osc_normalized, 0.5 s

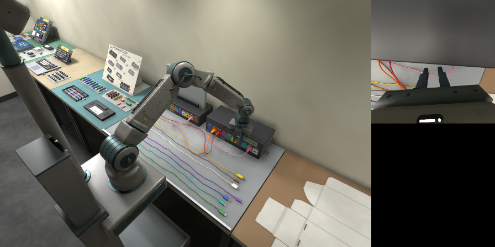R 592 -247 91, 0 0 -100, 14 -99 0, 24. Base. Camera -180 -532 890, 58 49 -66, 64 -77 -1

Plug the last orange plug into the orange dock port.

[-0.059, 0.740, -0.003, -0.005, 0.003, 0.396, 0.57, 0.000, 0.000, 0.000]
